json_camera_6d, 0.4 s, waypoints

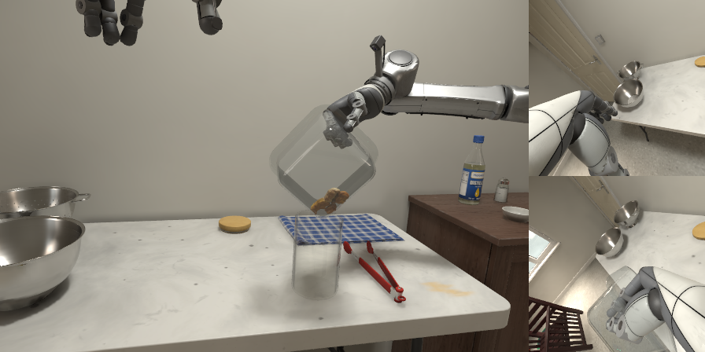R 138 -82 647, -23 54 -81, -80 36 47, 0, tips 17 38 134, 23 54 136, 6 51 134, -11 51 130. L -88 -132 316, -3 97 22, 83 15 -54, 104, tips 9 10 133, 25 -112 135, 6 -113 135, -11 -113 131. Camera 414, 3 -97 -22
{"right": {"position": [0.138, -0.082, 0.647], "rotation": [-0.548, -0.761, -0.349, -0.804, 0.364, 0.470], "gripper": 0.000, "thumb": [0.017, 0.038, 0.134], "index": [0.023, 0.054, 0.136], "middle": [0.006, 0.051, 0.134], "ring": [-0.011, 0.051, 0.130]}, "left": {"position": [-0.088, -0.132, 0.316], "rotation": [0.559, -0.167, 0.812, 0.829, 0.147, -0.540], "gripper": 0.104, "thumb": [0.009, 0.010, 0.133], "index": [0.025, -0.112, 0.135], "middle": [0.006, -0.113, 0.135], "ring": [-0.011, -0.113, 0.131]}}

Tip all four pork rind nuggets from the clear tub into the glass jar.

{"right": {"position": [0.147, -0.083, 0.646], "rotation": [-0.539, -0.783, -0.310, -0.810, 0.381, 0.447], "gripper": 0.000, "thumb": [0.017, 0.056, 0.128], "index": [0.021, 0.040, 0.129], "middle": [0.006, 0.048, 0.133], "ring": [-0.011, 0.051, 0.130]}, "left": {"position": [-0.088, -0.132, 0.316], "rotation": [0.559, -0.168, 0.812, 0.829, 0.148, -0.540], "gripper": 0.104, "thumb": [0.009, 0.010, 0.133], "index": [0.025, -0.112, 0.135], "middle": [0.006, -0.113, 0.135], "ring": [-0.011, -0.113, 0.131]}}
